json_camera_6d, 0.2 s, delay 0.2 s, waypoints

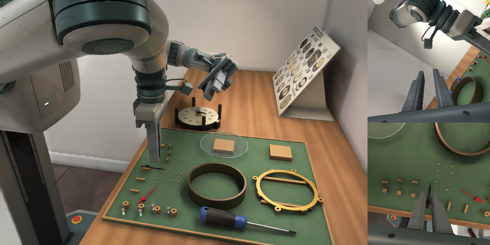R -76 88 789, 0 88 48, -18 47 -86, 12. L 75 -80 773, -21 44 -87, -64 62 46, 20. Base. Camera 508, 0 -88 -48
{"right": {"position": [-0.076, 0.088, 0.789], "rotation": [0.984, 0.084, -0.158, -0.178, 0.469, -0.865], "gripper": 0.012}, "left": {"position": [0.075, -0.080, 0.773], "rotation": [-0.742, -0.655, -0.146, -0.636, 0.618, 0.462], "gripper": 0.020}, "base": [0.000, 0.000, 0.000]}

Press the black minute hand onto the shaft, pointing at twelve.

{"right": {"position": [-0.076, 0.094, 0.791], "rotation": [0.984, 0.084, -0.158, -0.178, 0.469, -0.865], "gripper": 0.012}, "left": {"position": [0.075, -0.080, 0.772], "rotation": [-0.742, -0.653, -0.148, -0.635, 0.615, 0.468], "gripper": 0.020}, "base": [0.000, 0.000, 0.000]}
